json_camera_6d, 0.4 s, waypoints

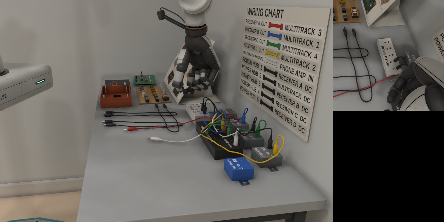R 52 -53 978, -33 94 4, 54 15 83, 4, tips 24 48 155, 25 86 157, 9 61 105, -14 57 94, -30 55 84. Base. Camera 422, 0 -94 -34
{"arm": {"position": [0.052, -0.053, 0.978], "rotation": [-0.776, -0.293, 0.559, 0.540, 0.150, 0.828], "gripper": 0.004, "thumb": [0.024, 0.048, 0.155], "index": [0.025, 0.086, 0.157], "middle": [0.009, 0.061, 0.105], "ring": [-0.014, 0.057, 0.094], "little": [-0.030, 0.055, 0.084]}, "base": [0.000, 0.000, 0.000]}

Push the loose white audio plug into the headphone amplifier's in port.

{"arm": {"position": [0.027, 0.019, 0.951], "rotation": [-0.844, -0.480, 0.238, 0.356, -0.170, 0.919], "gripper": 0.004, "thumb": [0.024, 0.048, 0.154], "index": [0.025, 0.085, 0.157], "middle": [0.008, 0.062, 0.106], "ring": [-0.014, 0.057, 0.093], "little": [-0.030, 0.055, 0.084]}, "base": [0.000, 0.000, 0.000]}
